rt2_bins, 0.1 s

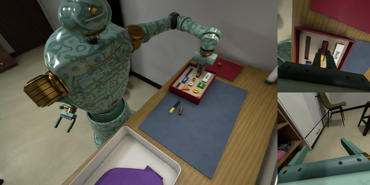R -132 -323 497, 36 -89 -28, -93 -36 -4, 110. L 461 452 807, 0 0 -100, 100 5 0, 16. Base. Camera 657 -242 1367, -50 45 -74, 74 67 -9

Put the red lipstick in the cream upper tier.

0 128 128 128 128 128 128 0 128 128 128 128 128 128 231 128 128 128
